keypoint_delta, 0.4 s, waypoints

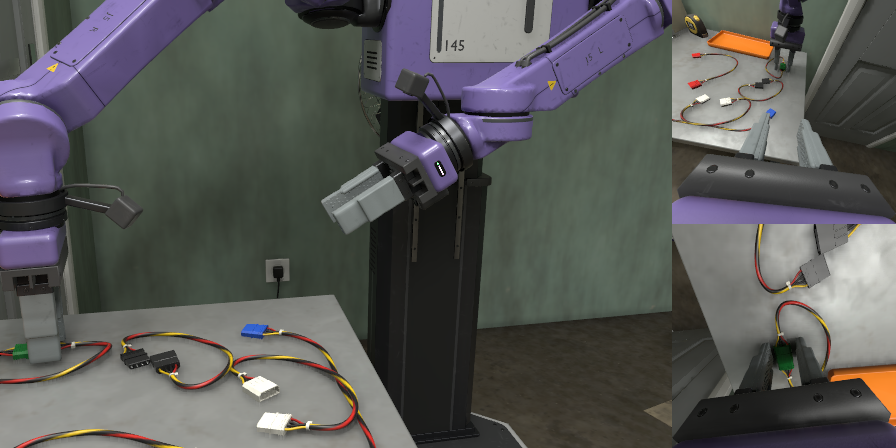R -288 301 600, 0 100 0, 29 0 -96, 34. L 8 193 698, -83 50 -23, -26 0 97, 40. Camera 1115, 0 28 96, 100 -1 0

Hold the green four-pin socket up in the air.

R501494501511501467491501532 L500500500
